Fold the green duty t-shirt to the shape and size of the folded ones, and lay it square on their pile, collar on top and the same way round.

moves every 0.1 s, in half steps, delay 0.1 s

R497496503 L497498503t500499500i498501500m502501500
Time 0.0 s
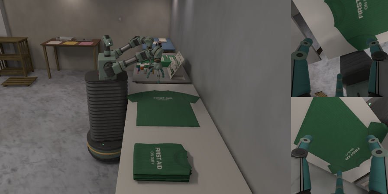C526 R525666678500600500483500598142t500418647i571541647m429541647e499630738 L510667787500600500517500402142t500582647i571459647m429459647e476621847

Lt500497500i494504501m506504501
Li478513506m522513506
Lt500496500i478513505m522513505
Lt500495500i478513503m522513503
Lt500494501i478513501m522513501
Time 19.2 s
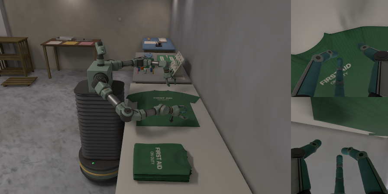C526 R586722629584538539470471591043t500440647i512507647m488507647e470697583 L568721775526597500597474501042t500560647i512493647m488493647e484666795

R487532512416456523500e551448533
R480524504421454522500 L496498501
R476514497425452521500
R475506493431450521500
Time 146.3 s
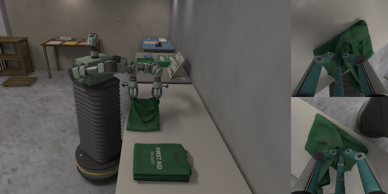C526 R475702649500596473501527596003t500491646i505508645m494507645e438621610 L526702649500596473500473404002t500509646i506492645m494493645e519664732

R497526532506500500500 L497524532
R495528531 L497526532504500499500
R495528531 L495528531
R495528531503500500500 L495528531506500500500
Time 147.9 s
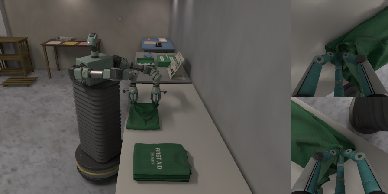C526 R475722668500598481501519598003t500491646i505508645m494507645e446639621 L526722668500598481500481402002t500509646i506492645m494493645e515674748

R496526520 L498526518503500500500
R496520514 L498520513
R497516511 L498514510
L498508507
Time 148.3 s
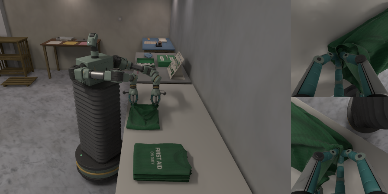C526 R475727671500598482501518598003t500491646i505508645m494507645e446643622 L525727670500598482500482402002t500509646i506492645m494493645e514676750

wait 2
R497498500
hold
L497496500
hold
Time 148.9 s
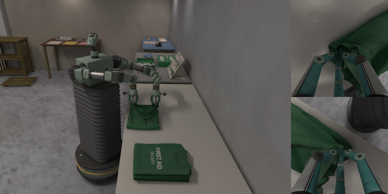C526 R475728671500598482501518598003t500491646i505508645m494507645e446643623 L526728671500598482500482402002t500509646i506492645m494493645e513676751

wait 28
R497498503 L497498503
R496500504 L498500504
R495504507 L498504507
R495506510 L498506510
R494510514 L496508514
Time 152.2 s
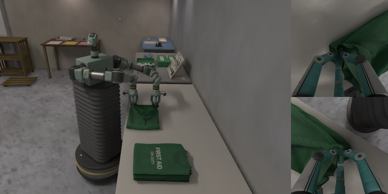C526 R474729672500598482501518598003t500491646i505508645m494507645e447644623 L526729672500598482500482402002t500509646i506492645m494493645e513676751

R493510517 L495508515
R493512519 L496510517
R495512518 L496512517
R495512518e502526511 L498512518
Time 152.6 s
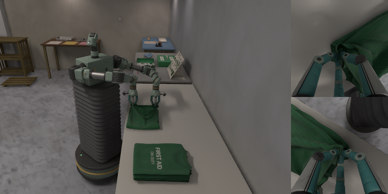C526 R474731675500598482501518598003t500491646i505508645m494507645e447646626 L525731674500598482500482402002t500509646i506492645m494493645e512677754

R493512517e502534509 L496512517
R493512519e501536507 L496512517
R493514517e500538506 L495512518
R493510517e502526511 L496510517
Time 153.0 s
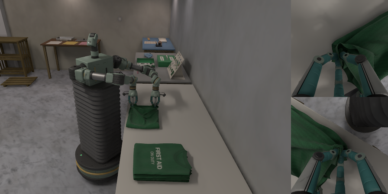C526 R473733678500598482501518598003t500491646i505508645m494507645e448650627 L525733677500598482500482402002t500509646i506492645m494493645e511678757

R494510514 L495508515
R495508512 L495508512
R497506508 L497504508
R497502505
